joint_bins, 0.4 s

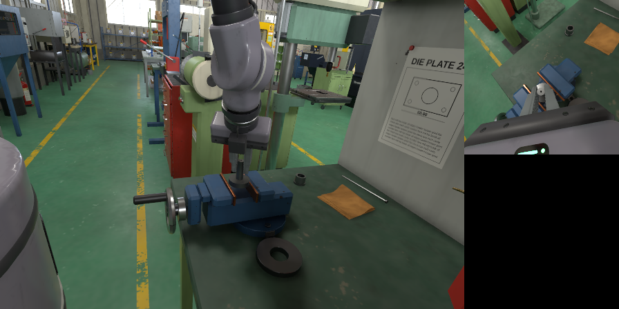R joints 28 46 113 84 21 46, 519 -167 163, 45 11 -89, 25 -97 0, 16. Torso joints 280. Camera 38 -355 424, 83 37 -41, 44 -89 9

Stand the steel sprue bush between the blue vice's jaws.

128 132 126 137 128 119 1 128
